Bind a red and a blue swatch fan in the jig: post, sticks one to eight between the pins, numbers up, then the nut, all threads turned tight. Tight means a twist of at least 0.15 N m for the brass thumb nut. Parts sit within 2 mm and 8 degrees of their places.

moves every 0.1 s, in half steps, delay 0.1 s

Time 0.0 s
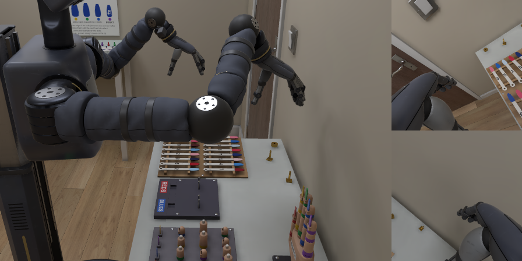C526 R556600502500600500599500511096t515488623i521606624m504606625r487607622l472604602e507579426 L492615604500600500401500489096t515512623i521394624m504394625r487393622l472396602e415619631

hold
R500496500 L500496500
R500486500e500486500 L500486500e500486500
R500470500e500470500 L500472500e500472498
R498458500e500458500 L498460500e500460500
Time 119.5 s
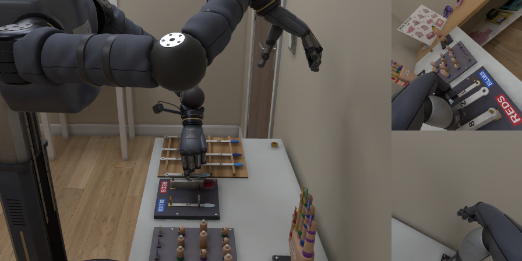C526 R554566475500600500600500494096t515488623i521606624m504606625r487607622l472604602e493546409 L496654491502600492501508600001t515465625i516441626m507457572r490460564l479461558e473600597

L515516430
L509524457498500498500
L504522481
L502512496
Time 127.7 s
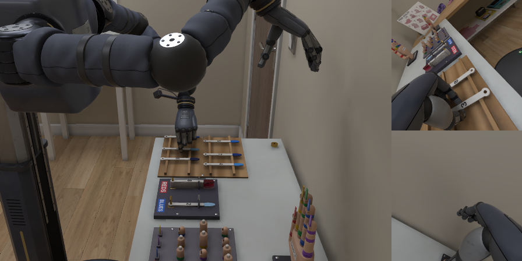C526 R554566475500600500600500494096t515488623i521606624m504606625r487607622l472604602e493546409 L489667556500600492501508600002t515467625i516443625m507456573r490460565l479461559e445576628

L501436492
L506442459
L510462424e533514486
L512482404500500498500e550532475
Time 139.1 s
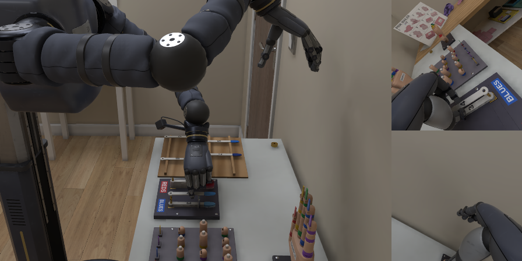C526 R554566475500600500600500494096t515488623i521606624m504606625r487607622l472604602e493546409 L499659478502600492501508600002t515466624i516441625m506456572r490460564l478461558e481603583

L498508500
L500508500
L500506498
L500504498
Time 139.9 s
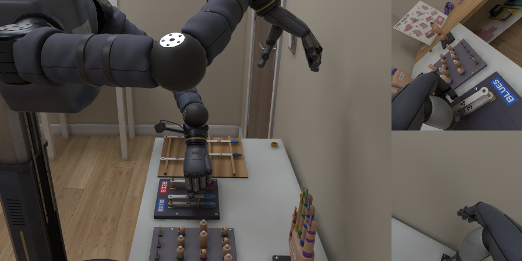C526 R554566475500600500600500494096t515488623i521606624m504606625r487607622l472604602e493546409 L499661478503600492501508600002t515466624i516441625m506456572r490460564l478461558e480604582

L498500504
L496500500
L496502498
L498502496
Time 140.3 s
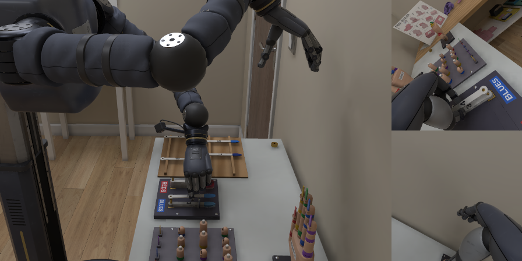C526 R554566475500600500600500494096t515488623i521606624m504606625r487607622l472604602e493546409 L499661478503600491501509600002t515466624i516441625m506456572r490460564l478461558e480604583

L502502498
L502502500
L502504502
L502508502498500504500
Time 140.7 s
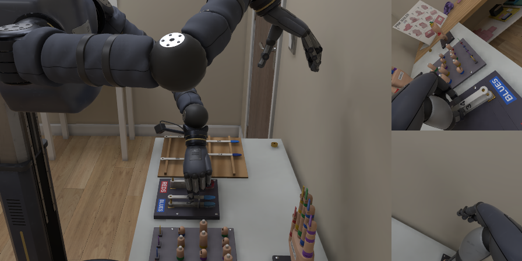C526 R554566475500600500600500494096t515488623i521606624m504606625r487607622l472604602e493546409 L499662478503600492501508600002t515466624i516441625m506456572r490460564l478461558e480605582

L504510500499500508500
hold
hold
hold
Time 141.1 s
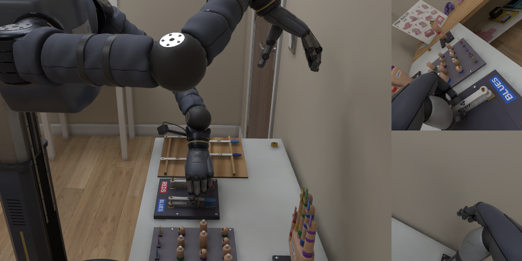C526 R554566475500600500600500494096t515488623i521606624m504606625r487607622l472604602e493546409 L499663478500600491501509600002t515466624i516441625m506456572r490460564l478461558e480605581

L500506502500500502500
L500514502500500504500
L498516500500500500500
L496512498499500494500t500499500i500501500
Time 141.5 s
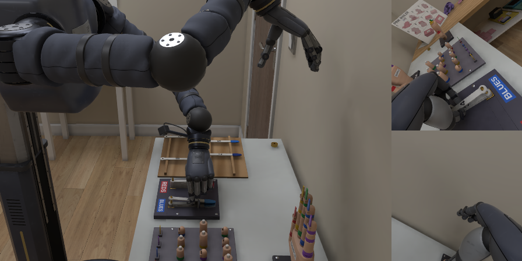C526 R554566475500600500600500494096t515488623i521606624m504606625r487607622l472604602e493546409 L499665478498600491500509600002t515466624i516441625m506456572r490460564l478461558e480605581

L496506500499500494500
L498502500t500501500i500499500
Lt500502500i500498500
Lt500503500i500496500
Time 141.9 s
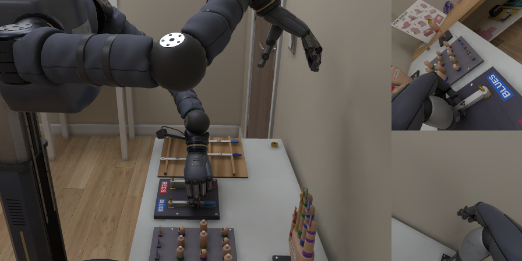C526 R554566475500600500600500494096t515488623i521606624m504606625r487607622l472604602e493546409 L499667478501600491501509600002t515466624i516441625m506456572r490460564l478461558e479606581

hold
Lt500502500m500500501r500500501l500500501
hold
L500498500t500501500
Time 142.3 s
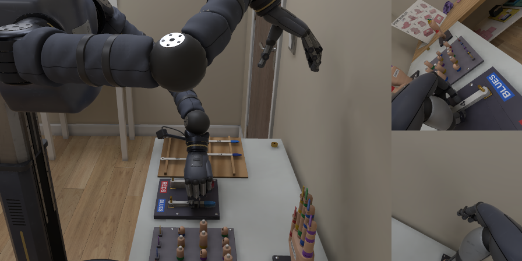C526 R554566475500600500600500494096t515488623i521606624m504606625r487607622l472604602e493546409 L499667478501600491501509600007t515469624i516437625m506456572r490460564l478461558e479606581

L500488500t500501500i499499500m500500501r500500501e508492503
L500474504
L504458516m500500501l501500501
L509446531
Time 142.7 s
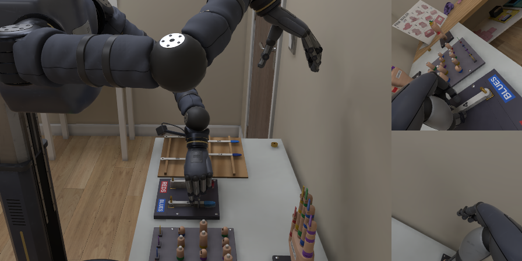C526 R554566475500600500600500494096t515488623i521606624m504606625r487607622l472604602e493546409 L499663479501600491501509600008t515470624i515436625m506456574r490460565l478461559e480605582

L517462563
L524486590i500501500
L527498602t500498500i500502500m500500499r500500499l500500499
L529500601t501500500i500501500m500500501r500500501l500501500
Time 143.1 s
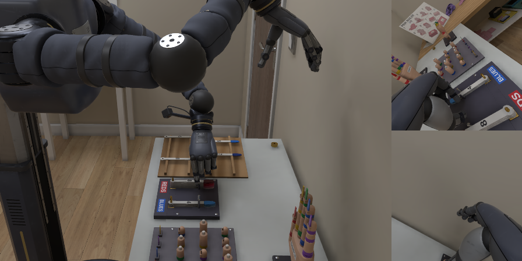C526 R554566475500600500600500494096t515488623i521606624m504606625r487607622l472604602e493546409 L503656494502600491501509600008t515470624i515436625m506456574r490460566l479461560e479598594

L529500601t500498500i500502500m500500499r500500499l500500499
L529502601t500499500i500501500m500500501r500500501l500500501
L529502601502500502500
L527500602
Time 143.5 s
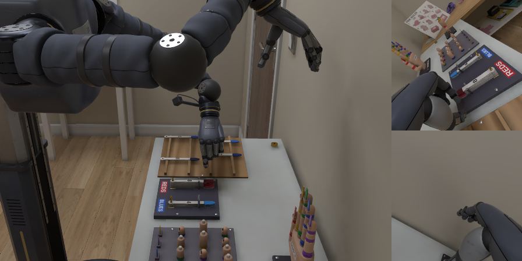C526 R554566475500600500600500494096t515488623i521606624m504606625r487607622l472604602e493546409 L510656517501600491500509600006t515468624i515438626m507456574r490460566l479461559e472591608

L529500601t500501500i500499500e472470537
L529500599
L529500599
L527502602
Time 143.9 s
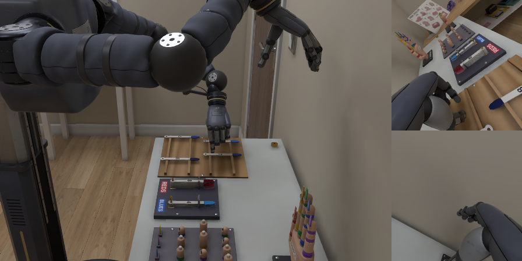C526 R554566475500600500600500494096t515488623i521606624m504606625r487607622l472604602e493546409 L516656539501600491500509600007t515469624i515438625m507456574r490460566l479461560e465584616

L527500602
L529500599
L526506594500502502500
L523512582e500492502
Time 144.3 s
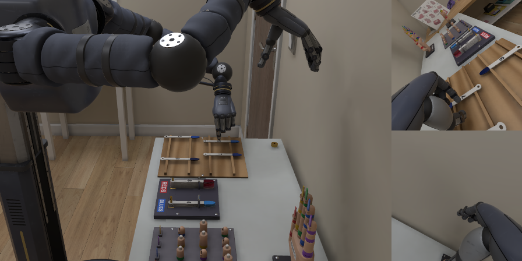C526 R554566475500600500600500494096t515488623i521606624m504606625r487607622l472604602e493546409 L522656562501600491501509600007t515469624i515437625m507456575r490460566l479461560e460582621

L516524553
L509530525
L501522508
hold
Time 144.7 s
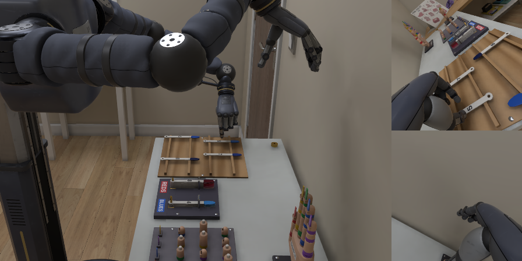C526 R554566475500600500600500494096t515488623i521606624m504606625r487607622l472604602e493546409 L525661572500600491501509600007t515469624i515437625m507456575r490460566l479461560e461582620

hold
hold
L502516498
L504532496
L502532496
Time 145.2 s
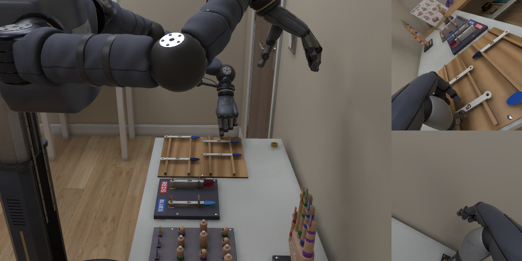C526 R554566475500600500600500494096t515488623i521606624m504606625r487607622l472604602e493546409 L525663572500600491501509600007t515469624i515437625m507456575r490460566l479461560e461584619

L502520500
L500510500
hold
hold
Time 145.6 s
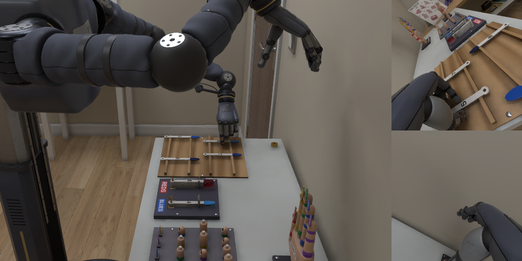C526 R554566475500600500600500494096t515488623i521606624m504606625r487607622l472604602e493546409 L526668571500600491501509600007t515469624i515437625m507456575r490460566l479461560e462586617

Lt500496500i500504500
Li500505500
Lt500496500i501505500
Lt500496500i501506500
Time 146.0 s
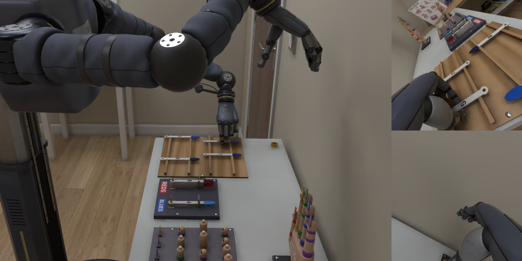C526 R554566475500600500600500494096t515488623i521606624m504606625r487607622l472604602e493546409 L526668571500600491501509600003t515466624i516441626m507456575r490460566l479461560e462586617

Lt500499499i500503499m500500499r500500499l500500499
Lt500499499m500500498r500500498l500500498
L500498500
L500492500i500501499m500500498r500500498
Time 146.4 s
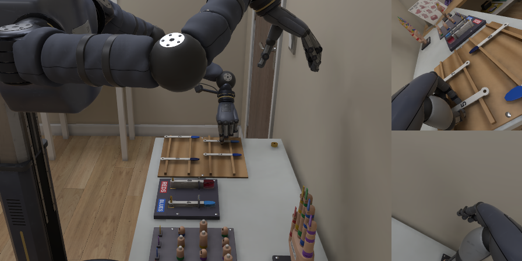C526 R554566475500600500600500494096t515488623i521606624m504606625r487607622l472604602e493546409 L526668571500600491501509600002t515467624i516442625m507456573r490460565l478461559e462586617

L500480498
L497456490
L493440477
L484456447500500498500
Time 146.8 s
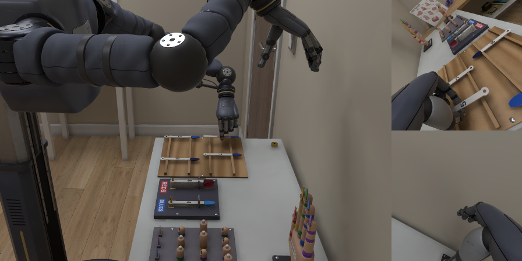C526 R554566475500600500600500494096t515488623i521606624m504606625r487607622l472604602e493546409 L525661570500600491501509600003t515467624i516442625m507456572r490460564l478461558e461584619

L475480416
L471494401e510500495
L473498396
L473500398
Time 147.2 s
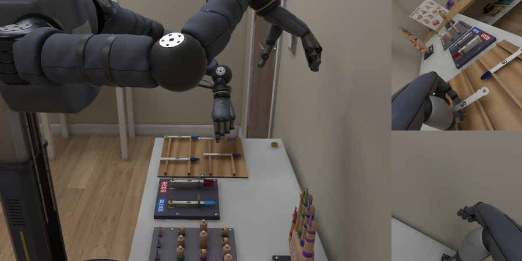C526 R554566475500600500600500494096t515488623i521606624m504606625r487607622l472604602e493546409 L520657552501600491501509600003t515467624i516442625m507456572r490460564l478461558e461582620

L471500399500500498500
L469500401
L471500401
L471500401e532520464
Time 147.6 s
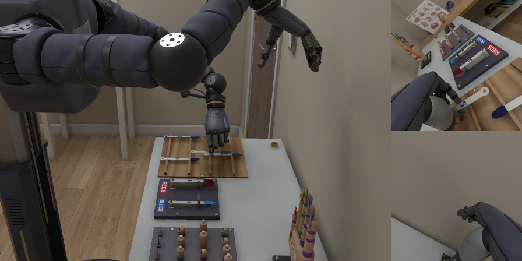C526 R554566475500600500600500494096t515488623i521606624m504606625r487607622l472604602e493546409 L514657529502600492501508600003t515467624i516442625m507456572r490460564l478461558e466586615

L471500399500498498500e536520458
L471500399e535524452
L471498401
L473498400
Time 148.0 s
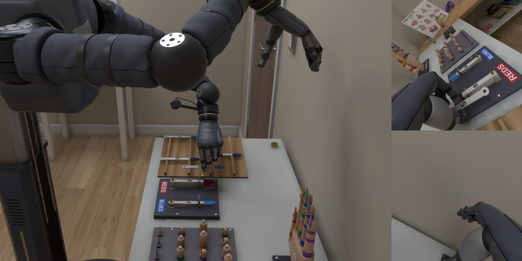C526 R554566475500600500600500494096t515488623i521606624m504606625r487607622l472604602e493546409 L507657507502600492501508600003t515467624i516442625m507456572r490460564l478461558e474591605

L471500401500500498500
L472502406
L475502416
L483508437
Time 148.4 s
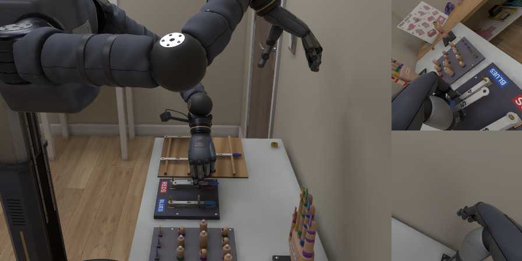C526 R554566475500600500600500494096t515488623i521606624m504606625r487607622l472604602e493546409 L501657485503600492501508600003t515467624i516442625m507456572r490460564l478461558e480599591

L490514461
L494510483
hold
hold
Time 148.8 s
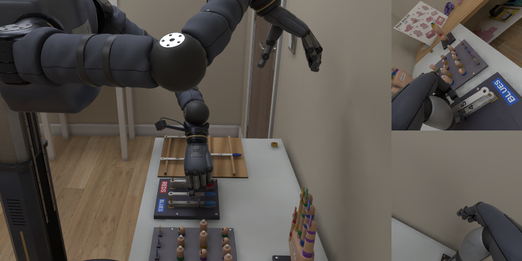C526 R554566475500600500600500494096t515488623i521606624m504606625r487607622l472604602e493546409 L499659478503600492501508600003t515467624i516442625m507456572r490460564l478461558e482603582

hold
L500504500500498500500
L500508500498496500500
L500506500
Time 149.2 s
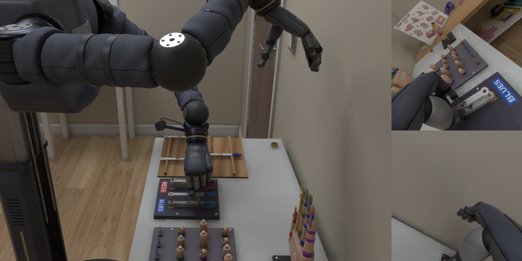C526 R554566475500600500600500494096t515488623i521606624m504606625r487607622l472604602e493546409 L499660478503600492500508600003t515467624i516442625m507456572r490460564l478461558e481603582

L500504500
L500504498
hold
L500502500
